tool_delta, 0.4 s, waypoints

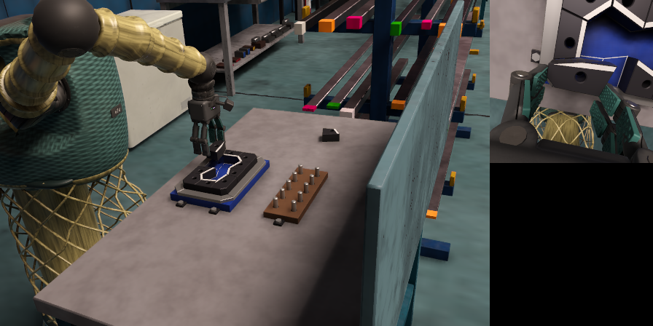R -151 610 1291, 0 100 0, -50 0 -87, 70. Base. Camera 687, -4 47 88, 100 8 0

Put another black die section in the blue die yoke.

R500500508500501500489 B500500500
